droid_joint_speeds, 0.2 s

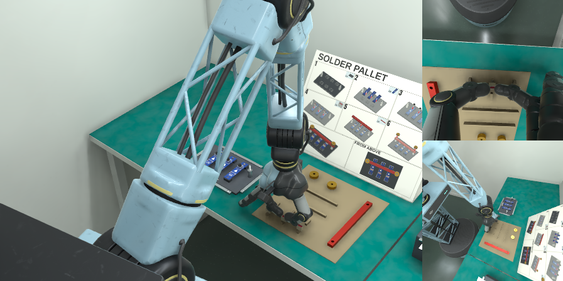R joints 13 38 13 124 -23 20 -59, 582 -21 22, -1 0 -100, 22 98 0, 7, tips 0 -17 158, 30 113 167, 0 13 160, -30 112 167. Torso joints 496. Camera -319 -404 1022, 67 43 -61, 50 -86 -6

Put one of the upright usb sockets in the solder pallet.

[0.01, -0.02, 0.01, 0.01, 0.01, 0.01, -0.01, 1.00, 0.000, 0.000, 0.000, 0.000, 0.000, 0.000, 0.000, 0.000, 0.000, 0.000, -0.007, 0.005, 0.000]
